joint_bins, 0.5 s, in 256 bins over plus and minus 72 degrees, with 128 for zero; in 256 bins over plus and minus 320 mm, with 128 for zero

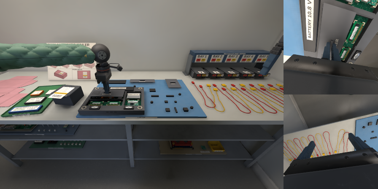R joints 6 110 16 119 -62 98 -148, 525 -511 1104, 0 0 -100, 0 100 0, 110. L joints 112 49 -105 115 -75 88 -27, 685 201 920, -4 2 -100, -100 0 4, 7. Torso joints 478. Head 0 33. Camera 147 -2 1256, 83 0 -56, 0 -100 0

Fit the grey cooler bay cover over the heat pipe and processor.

128 128 128 128 128 128 128 255 128 128 128 128 128 128 128 0 128 128 128
